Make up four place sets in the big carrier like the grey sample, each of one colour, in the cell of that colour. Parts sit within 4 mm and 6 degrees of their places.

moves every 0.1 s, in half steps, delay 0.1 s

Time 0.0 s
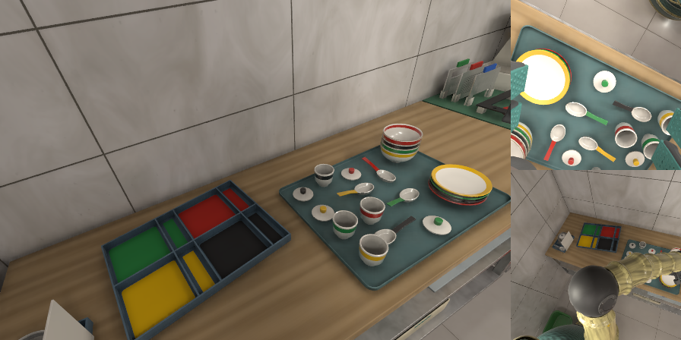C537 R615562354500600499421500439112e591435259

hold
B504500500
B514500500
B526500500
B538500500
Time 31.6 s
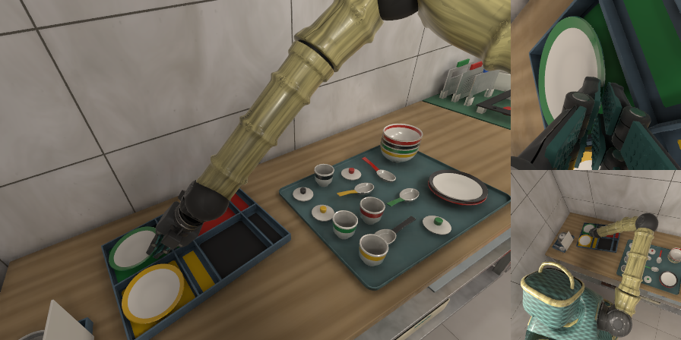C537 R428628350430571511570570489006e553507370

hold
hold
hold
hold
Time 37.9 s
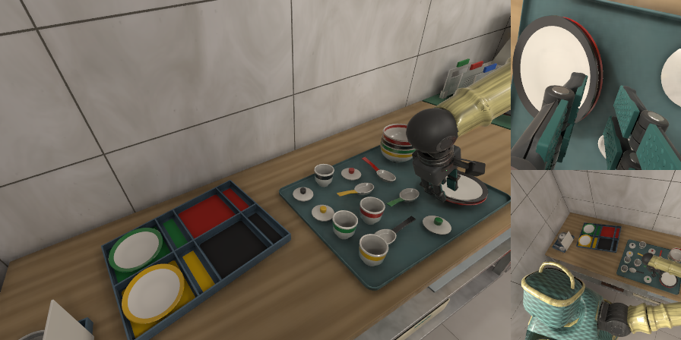C537 R605621376544587523423550460028e682509364

R506522507500502500500
R507526508
R508524506
R509520504
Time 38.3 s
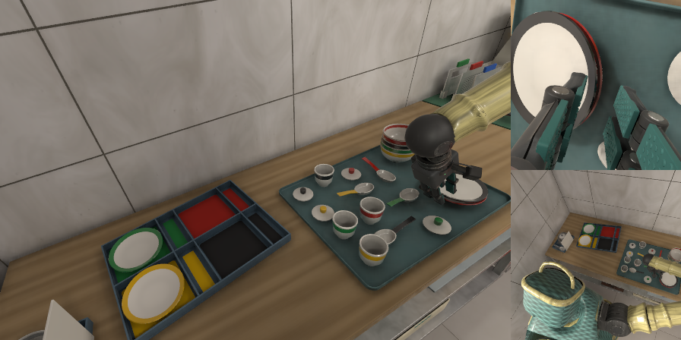C537 R606626377545587522423550461028e681510365

R507514503e509514500
R504510502
R504506500
R503502499
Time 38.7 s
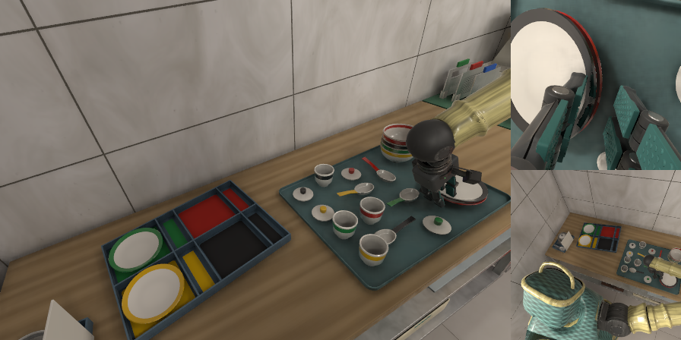C537 R608629378545587522423550460028e682512365

hold
R498500499500500500472
hold
hold
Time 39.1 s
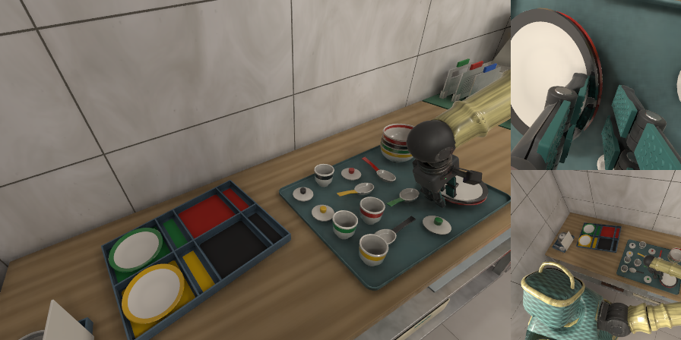C537 R608629378545587522423550460017e682513365

hold
R498500499500500500500
R500492500502500495500
R500480500506500487500
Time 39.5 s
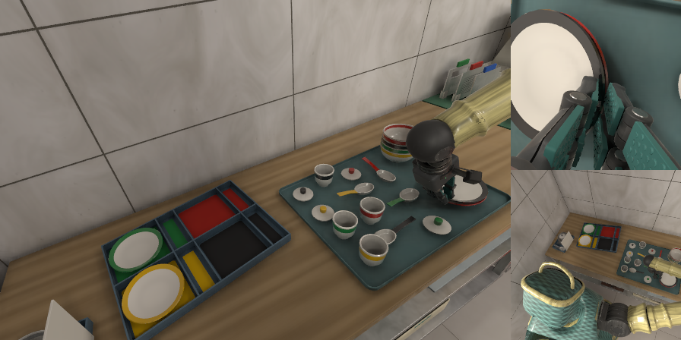C537 R608628378546586523424552461008e681512365

R498468499512500479500
R497460497515500472500e410452530
R494456495517500468500e403454531
R495454498517500468500e395452525
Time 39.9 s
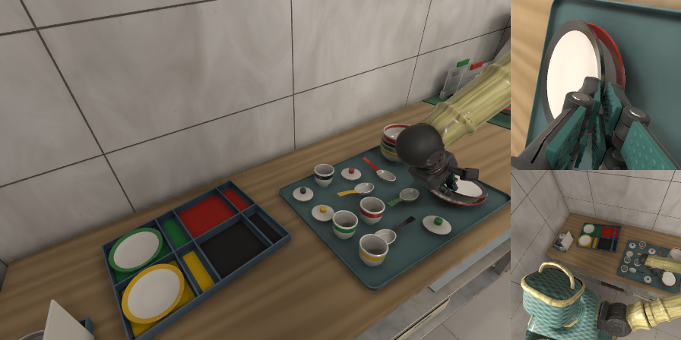C537 R608621378560574530434568467006e668503370

R496452498513500475500e408440509
R496452498508500482500e421430495
R499468497505500489500e448454494
R498488499e478486499
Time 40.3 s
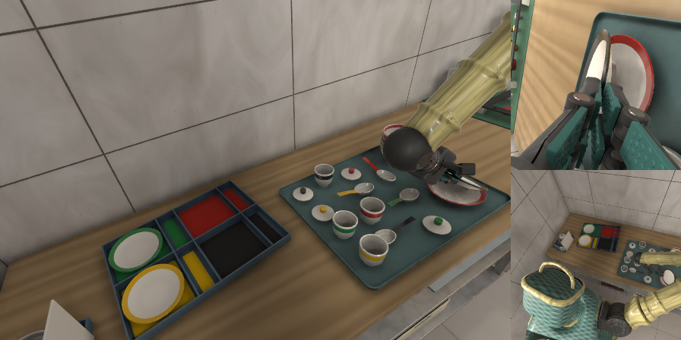C537 R607611378571560536447580473004e649490372

R500498500501500498500e493500501
hold
R498500499501500498500
R502514501505500494500
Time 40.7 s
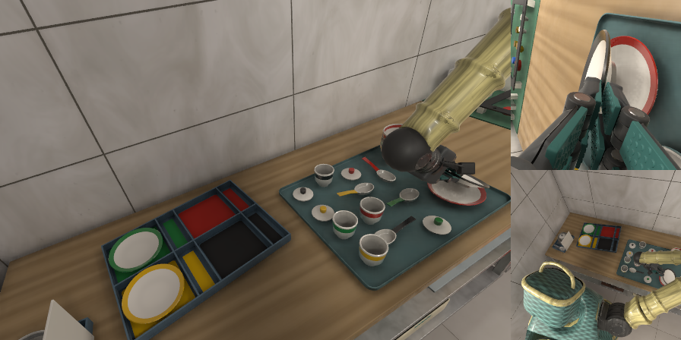C537 R608611378572559537448581473004e646489372

R505532502508498488500
R504542502506498487500e446530528
R502542501502500495500
R503536499496500509500
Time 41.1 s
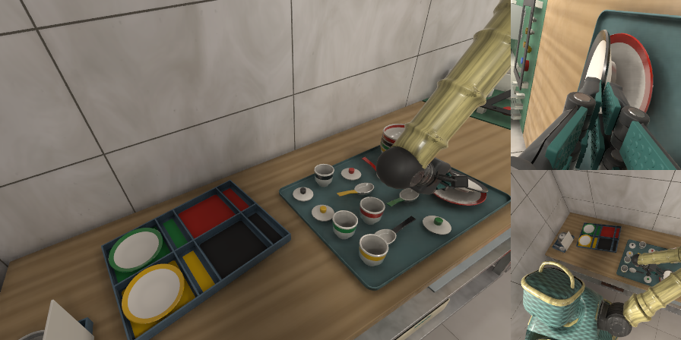C537 R608618378576552539454586476004e637493377

R501530498489500524500
R501526498484500530500e598516482
R501526498483500532500e609522477
R498522499483500532500e610524470
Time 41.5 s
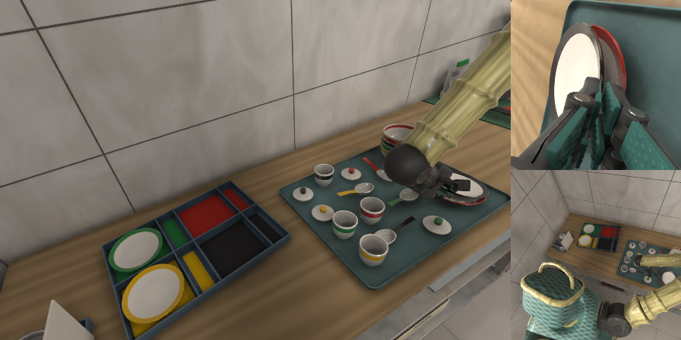C537 R609625378566567534441575469004e646497376

R498518499484500530500e611526467
R499512497484500530500
R499508497485500528528
R500504500493500516500
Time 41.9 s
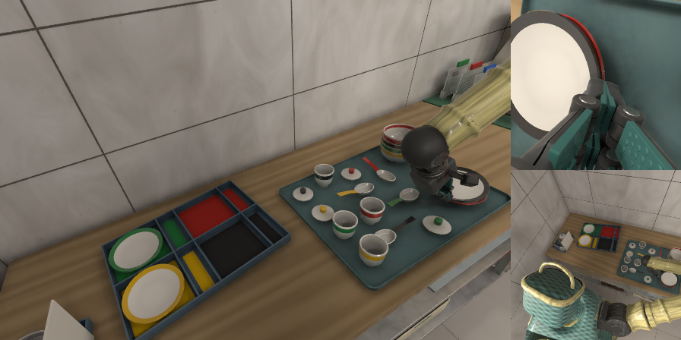C537 R608629378549584525425555462000e670503369

R500502500
hold
hold
hold
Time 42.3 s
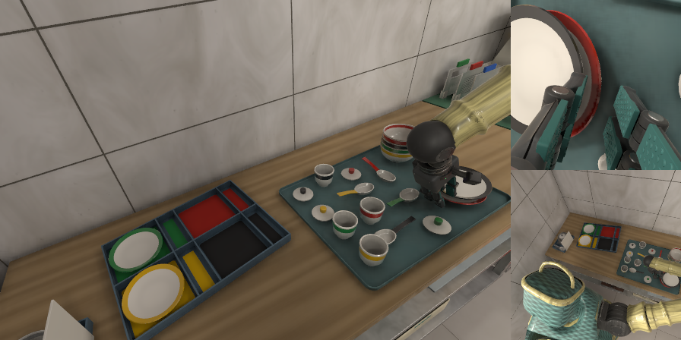C537 R608629378545586523423550461028e677505366

hold
hold
R491476496
R490458493500498500472e512484488
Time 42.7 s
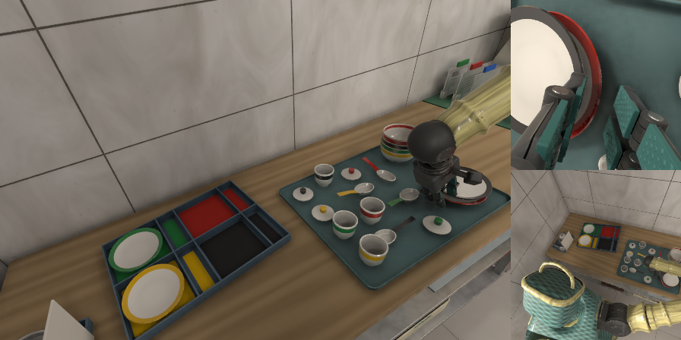C537 R608629378545586523423550461028e677505366

R512466503500496500500e539500476
R540488518498492499500
R552500526497492501500
R552502526500492500500
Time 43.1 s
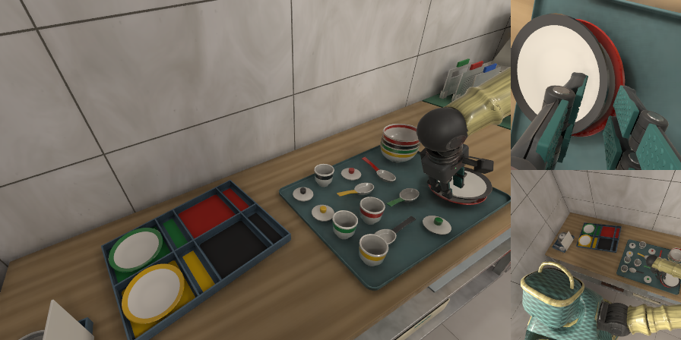C537 R613623380543587524425549457022e685505360

R548506526
R540512522501498498500e513482482
R522520514e487472501
R506522505e479486513
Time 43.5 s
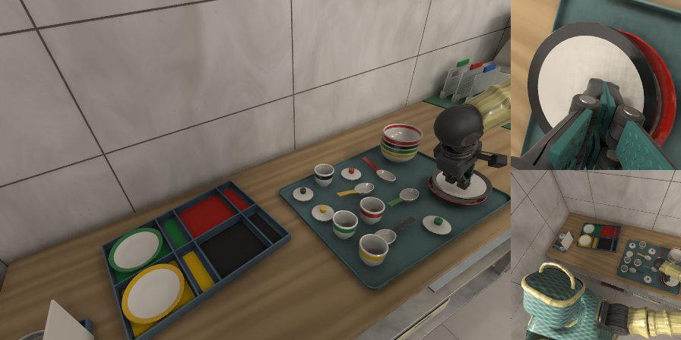C537 R622626386542587525426549454000e694505353

R494516495
R487508490
R483502488
R482498487
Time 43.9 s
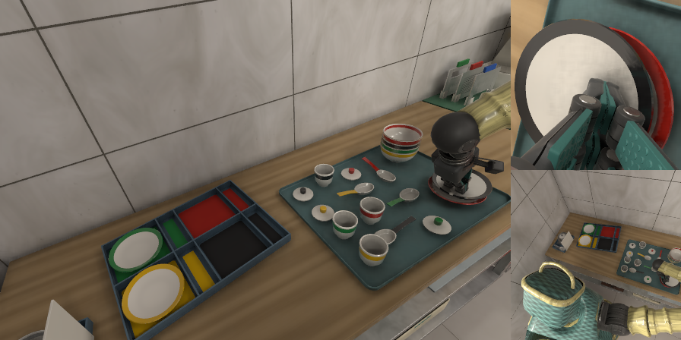C537 R621629385542587525426549455000e690504356

R482498487e494508508
R484500491
R488500492
R488500492
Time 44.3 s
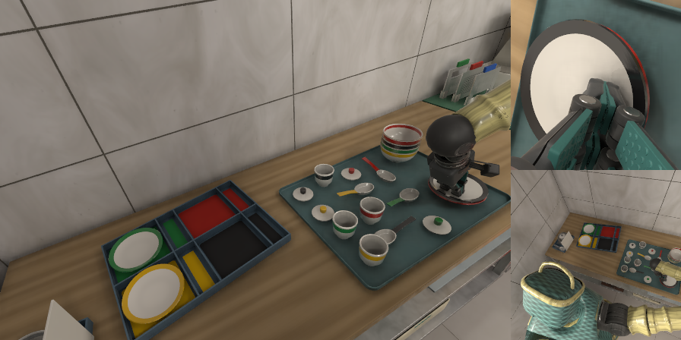C537 R617629382542587526426550455000e688505358

hold
R497498497
R503488499
R502478501e513492486
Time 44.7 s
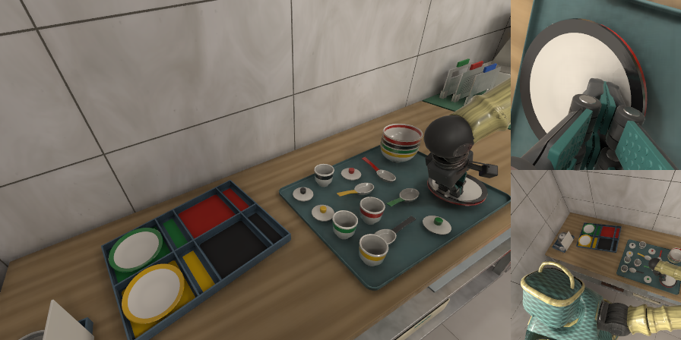C537 R616628382542587526426550455000e686505359

R488468492e501488492
R470466480500502500528e480478506
R449478477501506498500e430454530
R436492478501512498500e397448544
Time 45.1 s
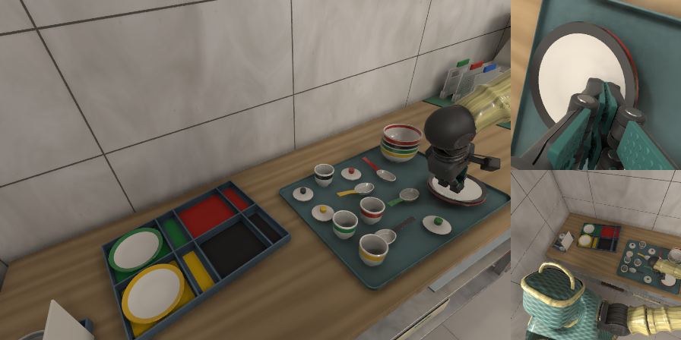C537 R612622379542587525425549456008e686501358

R450498484500510500500e427472531
R479500493
R501500498499502502500
hold
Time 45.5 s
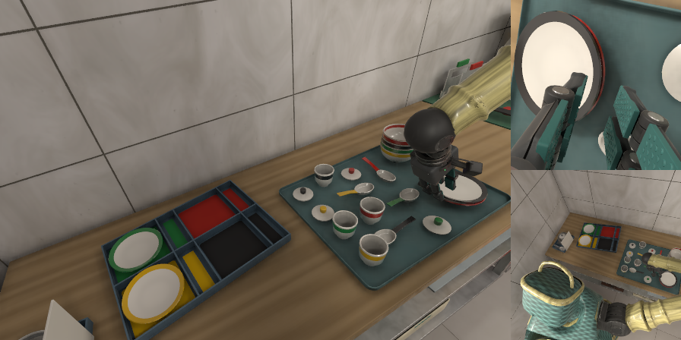C537 R604621376544587523423550460028e671494364

R497500501
R500508500
R506520501
R510526502
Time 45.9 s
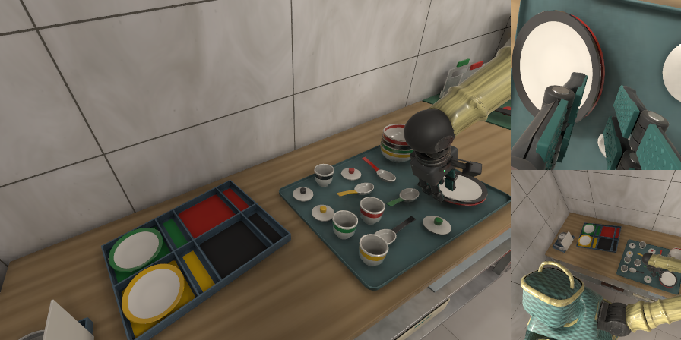C537 R604623377544587523423550460028e671495365

R511526505
R509522504
R507516503e510516502
R505510502e511514500
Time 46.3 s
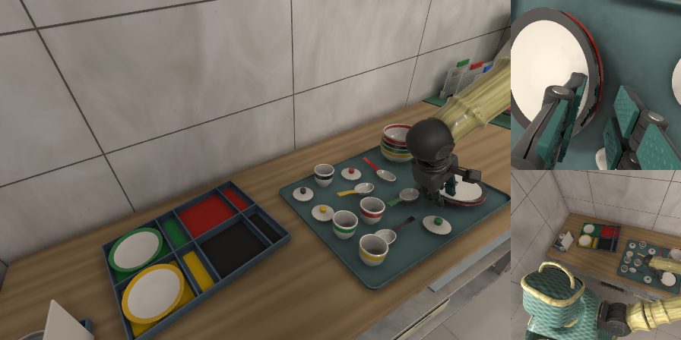C537 R607628378544587523423550460028e670497366

R504508502e506506501
R502504501e500502500
hold
hold
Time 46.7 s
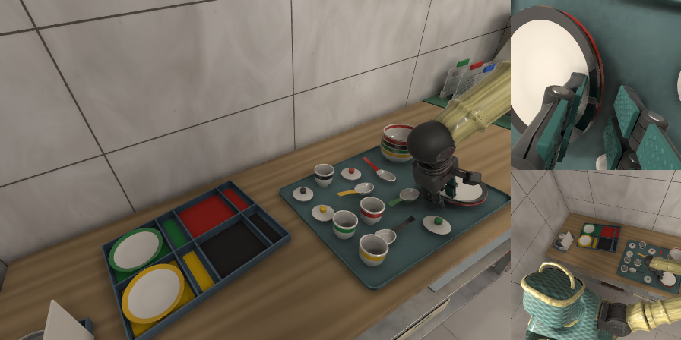C537 R608630378544587523423550460028e672499366

R500500500500500500472
hold
hold
hold
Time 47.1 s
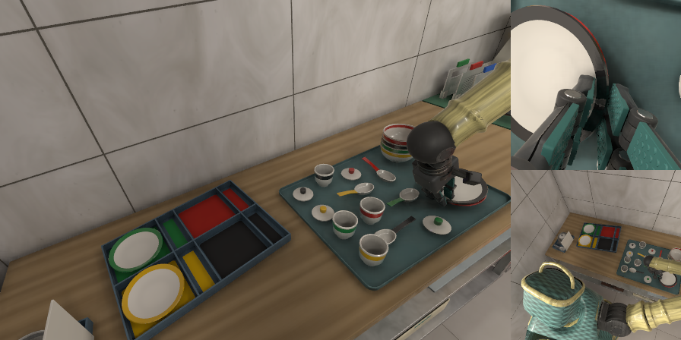C537 R608629378545586523423550460014e672499366

R498502499500500500500
R500490500502500495500
R500478500506500487500
R499470497512500479500
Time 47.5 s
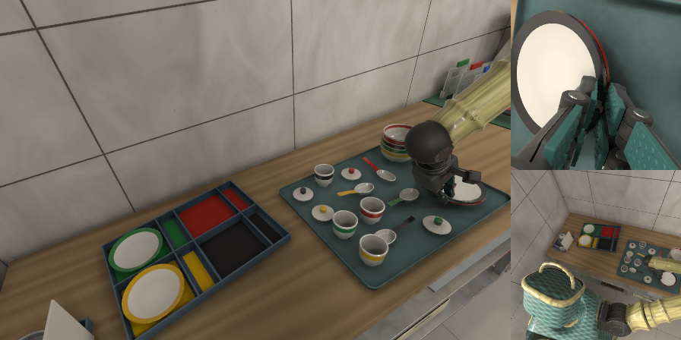C537 R608627378549584525426555462010e668497367

R495462496515500472500e409464523
R495456498517500468500
R496454498515500472500
R497450497512500477500e434466501
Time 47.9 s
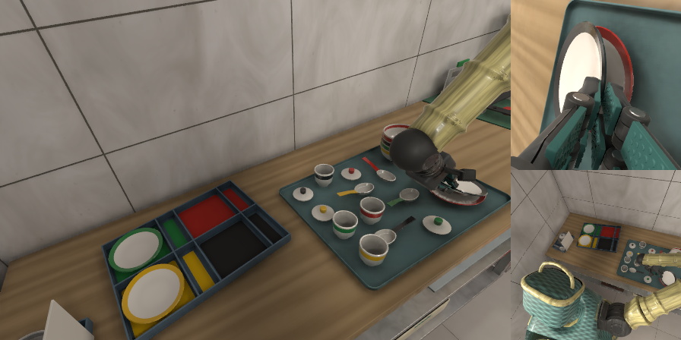C537 R608619378565568534440573469005e650489371

R497454497508500482500e458472496
R498474499
hold
hold
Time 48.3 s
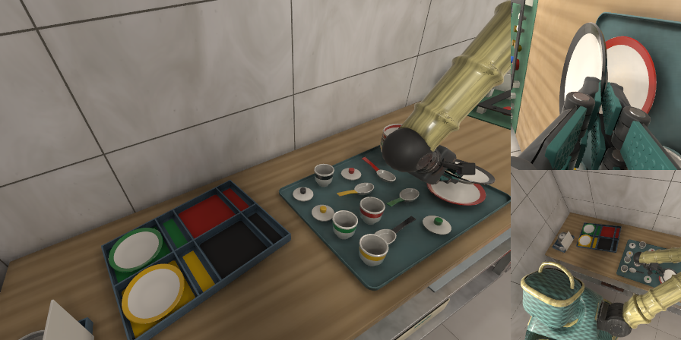C537 R607612378572560536447580472005e640483371

hold
R499498497
hold
R499498497
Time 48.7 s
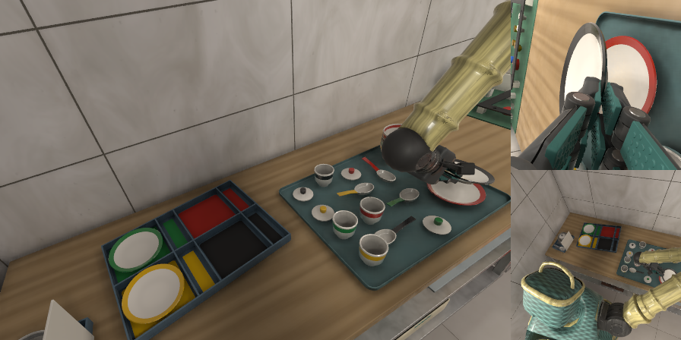C537 R607612378572560536447580472005e640483371

R499498497
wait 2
R477486496503506499500
R454476495503512499500
R428474494500522500500e444494508
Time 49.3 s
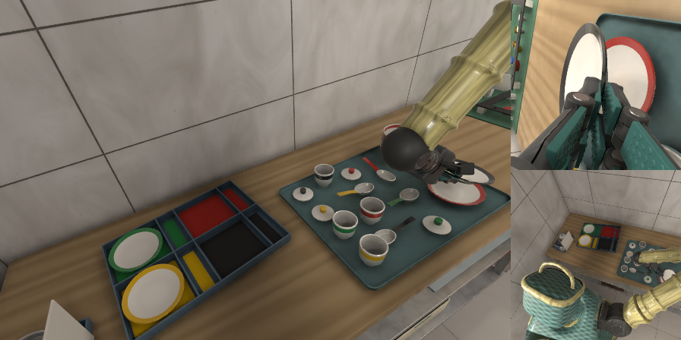C537 R606611378572559536447580474005e638483371

R416476493500532500500e433502512
R411482493500536500500e426506513
R413488494500536500500e426510513
R416490493500536500500e432512511
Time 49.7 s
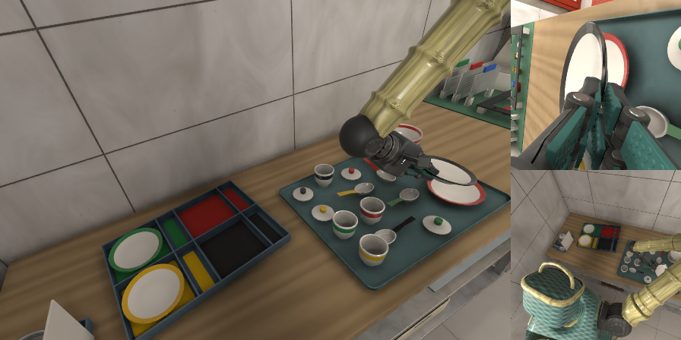C537 R589606376578559519442581486005e624482373

R418492492500536500500e437514509
R423494492500536500500e444516508
R428496494500536500500e450518508
R432498496500536500500e455518508
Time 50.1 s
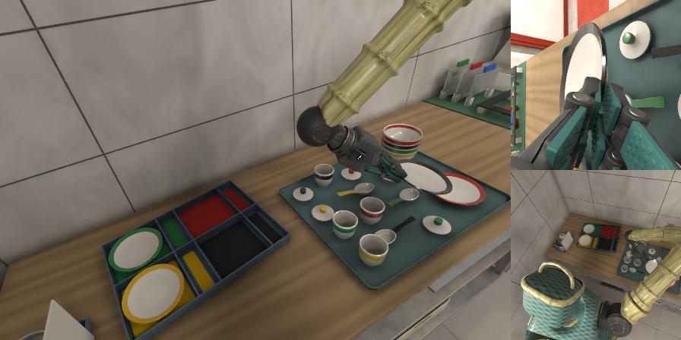C537 R571604375581559497441581503005e610485375

R433500494500536500500e459518508
R435500493500536500500e464520506
R436498496500536500500e469520506
R439500494500536500500e471520507
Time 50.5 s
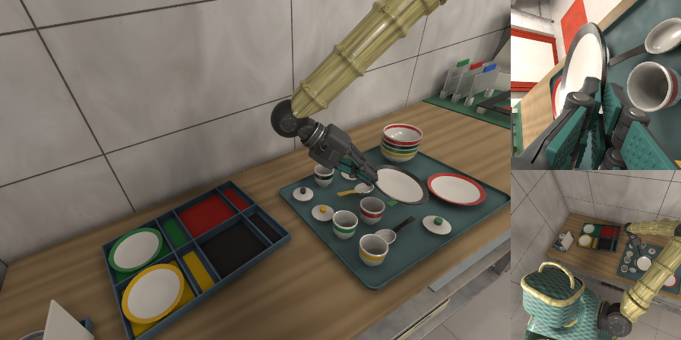C537 R556604374577559475444581519005e600489377

R439500494500538500500e473518506
R437502494500538500500e478520505
R437502494500536500500e480522506
R439502494500536500500
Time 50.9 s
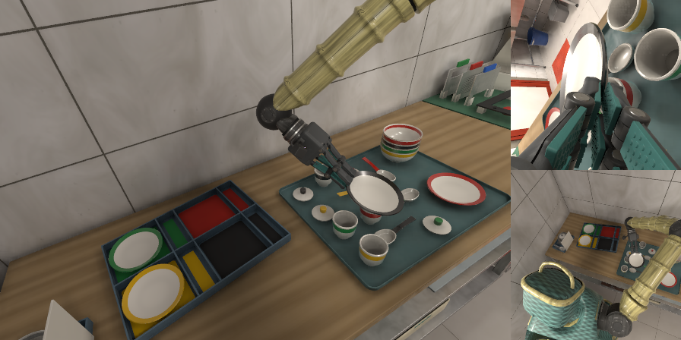C537 R542604373567559455451581534005e594494378

R440502497500538500500
R438502496500538500500
R437504494500536500500e489520506
R434504495500536500500e490522507
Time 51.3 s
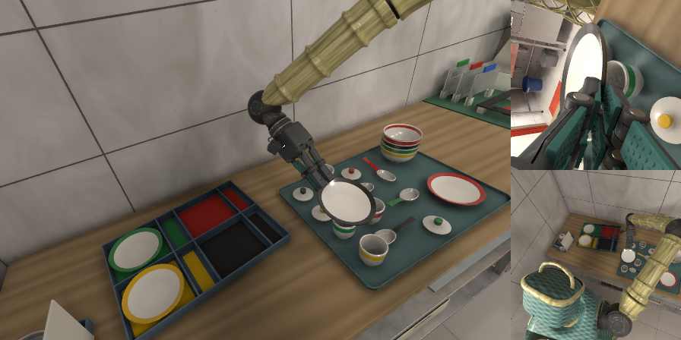C537 R528605372552559438463581546005e589497379

R432506496499538502500e490522507
R432508496499538502500e491518505
R430506495500538500500e488516503
R425508495500538500500e483518503
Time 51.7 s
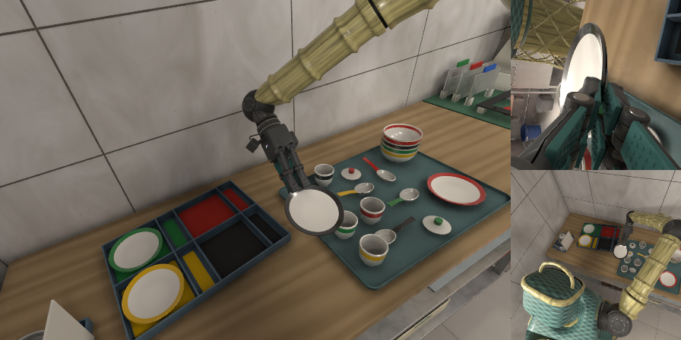C537 R513606371532559426476581554005e587502380

R421510495500536500500e483520503
R417512495500536500500
R412516496499538502500
R410522495499538502500
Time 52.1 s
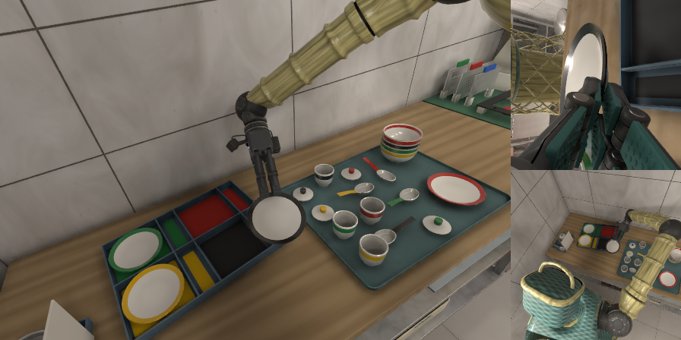C537 R496608370512559420493580559005e582506381

R414522496500536500500e478526501
R429524497502528501500
R449522497501518503500
R474512499499510502500
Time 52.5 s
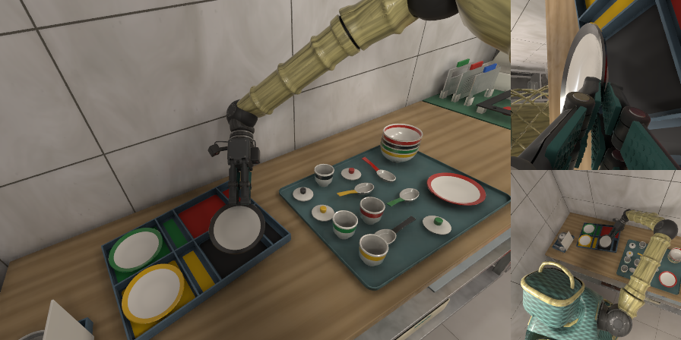C537 R477613370492560420507580559005e575511381

R494504499
R500500500
hold
hold
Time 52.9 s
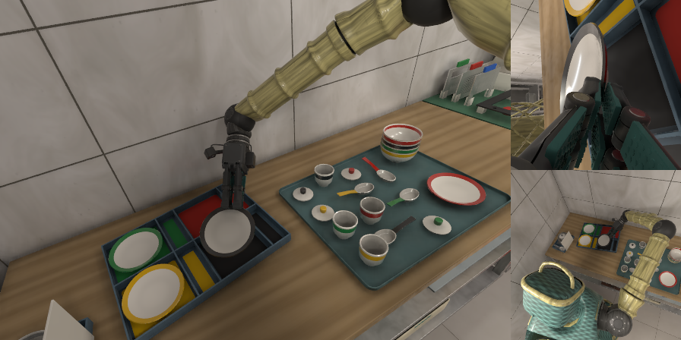C537 R474615370488559420509581559005e574513381

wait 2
R500500500
hold
R500500500
hold
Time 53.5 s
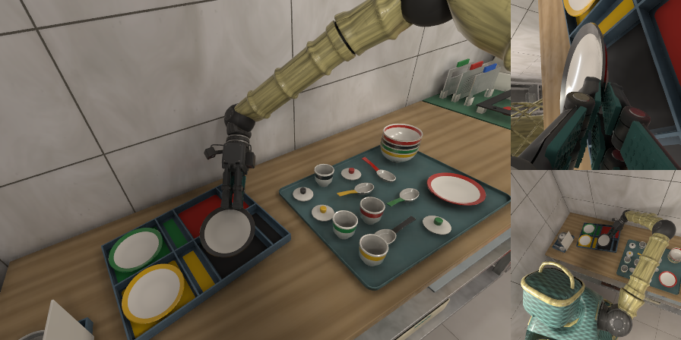C537 R474615370488559420509580559005e574513381

hold
R502516495
R503534493499502502500
R503540497502502501500
R503538503510500498500e494508499
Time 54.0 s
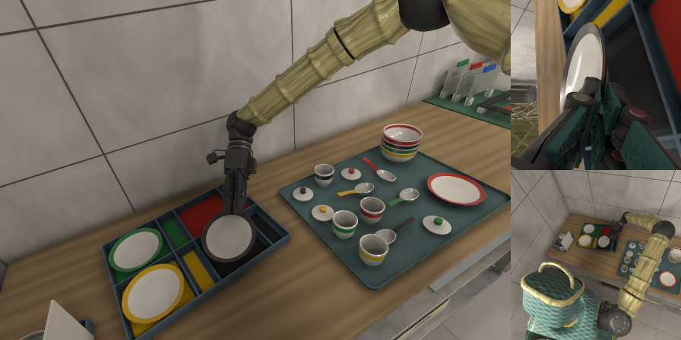C537 R475620369487559421509580559005e574515381

R501534503516500498500
R499528502516500498500
R499520502515500496500
R501518498514500498500
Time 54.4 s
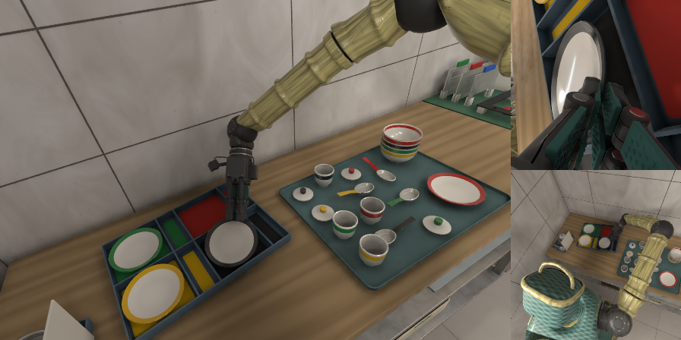C537 R475627370488567427510574566006e572515381

R500514496512500499500
R500508496508500497510
R499504497505500498506
hold
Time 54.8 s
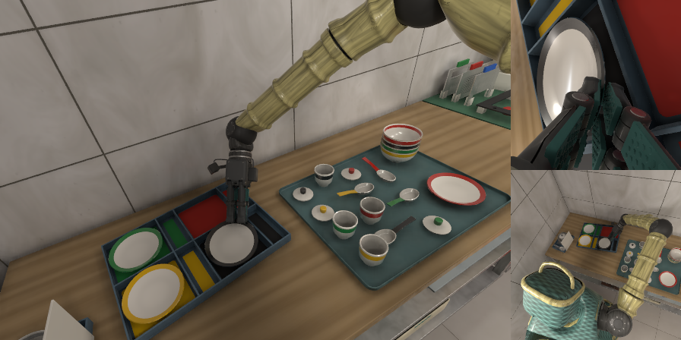C537 R475629370489571431511570570012e570513379

hold
hold
hold
R502498505
R502494510502498501500
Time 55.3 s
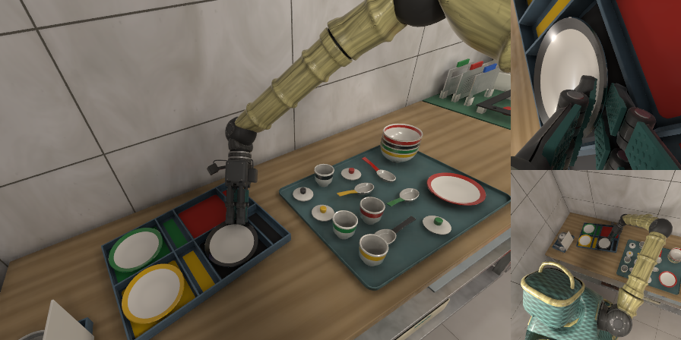C537 R475629370489572431511570571012e570512379

R503484517
R507474523
R527470519501496498500
R552468512501492498500e538472504
